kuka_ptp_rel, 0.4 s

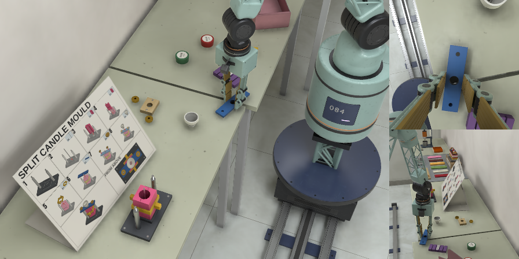R joints 50 26 139 0 14 -30, 344 -373 33, 0 0 -100, -34 -94 0, 37. Torso joints 25. Base. Camera 1635 -8 1419, -61 -24 -76, -37 93 0

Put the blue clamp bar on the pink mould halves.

PTP_REL {A1 -4.44, A2 -1.69, A3 -7.91, A4 0.17, A5 9.75, A6 1.51}
GRIP(28.6)
